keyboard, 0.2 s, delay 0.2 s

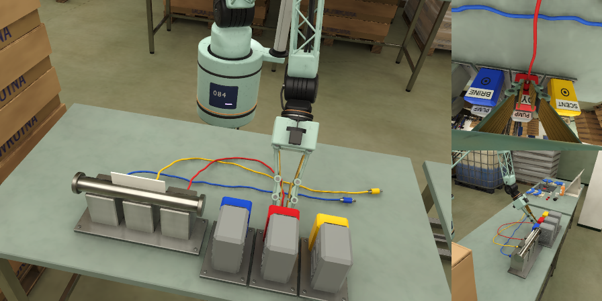R 212 782 695, -12 71 -69, 99 0 -16, 16. Camera 866, 4 65 76, 100 -7 0

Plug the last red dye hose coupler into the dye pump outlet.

> d1 w8 i1 x16
